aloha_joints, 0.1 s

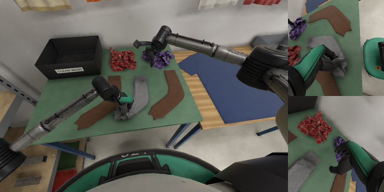R joints 72 34 -81 79 47 -58 49, 616 -129 987, 0 -1 -100, 100 8 0, 55, tips 15 12 124, 21 82 125, 4 82 125, -13 82 121, -27 84 110. L joints 32 33 -57 112 43 -79 2, 355 47 901, -16 25 -95, -52 80 30, 0, tips 16 -40 125, 22 -54 126, 6 -53 126, -12 -47 121, -28 -49 109. Torso joints 378. Base. Head -9 54. Camera 80 -11 1425, 56 -9 -82, -15 -99 0
[0.553, 0.585, -0.990, 1.949, 0.749, -1.385, 0.041, 0.00, 0.016, -0.040, 0.125, 0.022, -0.054, 0.126, 0.006, -0.053, 0.126, -0.012, -0.047, 0.121, -0.028, -0.049, 0.109, 1.249, 0.592, -1.417, 1.383, 0.816, -1.016, 0.860, 0.58, 0.015, 0.012, 0.124, 0.021, 0.082, 0.125, 0.004, 0.082, 0.125, -0.013, 0.082, 0.121, -0.027, 0.084, 0.110, 0.378, 0.000, 0.000, 0.000, -0.150, 0.950]

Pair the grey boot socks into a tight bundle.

[0.639, 0.486, -1.027, 1.855, 0.765, -1.539, 0.056, 0.00, 0.021, -0.084, 0.098, 0.019, -0.028, 0.113, 0.005, -0.039, 0.119, -0.012, -0.047, 0.121, -0.028, -0.049, 0.109, 1.249, 0.592, -1.417, 1.383, 0.817, -1.015, 0.860, 0.58, 0.015, 0.011, 0.124, 0.021, 0.082, 0.125, 0.004, 0.082, 0.125, -0.013, 0.082, 0.121, -0.027, 0.084, 0.110, 0.378, 0.000, 0.000, 0.000, -0.150, 0.950]
